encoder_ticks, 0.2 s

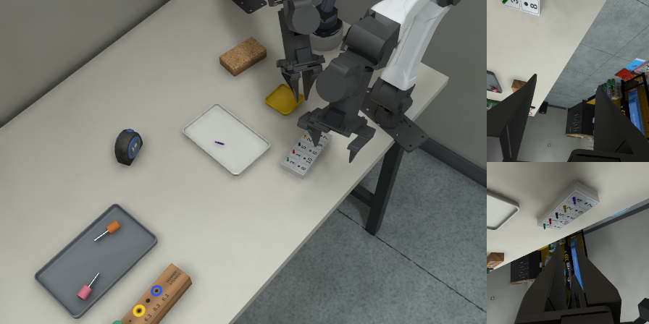R joints 70 27 80 32 93 3, 240 184 112, 27 59 -76, -91 41 -1, 18. L joints -11 -25 121 54 95 8, 298 354 147, 48 18 -86, -35 94 0, 75. Camera 814 806 1120, -30 -47 -83, -79 61 -5
2849,2353,2961,2416,3108,2085,18,1922,1762,3423,2660,3125,2141,75

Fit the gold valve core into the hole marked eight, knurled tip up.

2867,2382,2928,2413,3107,2032,18,1922,1762,3423,2660,3125,2141,75
